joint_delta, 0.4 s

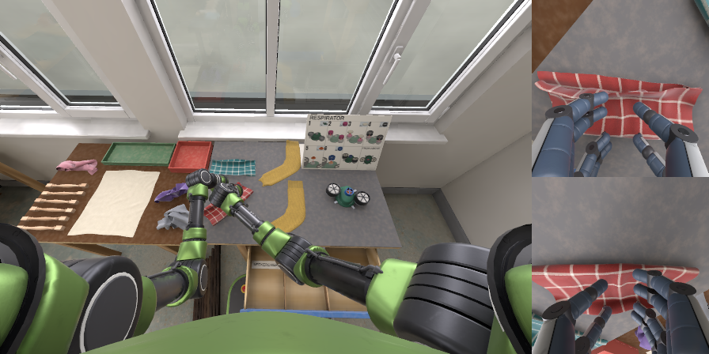R joints -48 21 68 -36 -79 -87, 492 163 800, 5 18 -98, -80 59 7, 34, tips 0 -26 145, 12 25 147, -12 25 146. L joints 6 4 91 31 -73 125, 532 213 799, -4 1 -100, 69 -72 -3, 34, tips 0 26 146, 12 -25 147, -12 -25 146. Torso joints 659. Base. Head 0 57. Camera 103 2 1651, 54 0 -84, 0 -100 0

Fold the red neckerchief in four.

R501492489502535525500t500500500i500500500m500500500 L495497482502514497501t500500500i500500500m500501500 B500500500
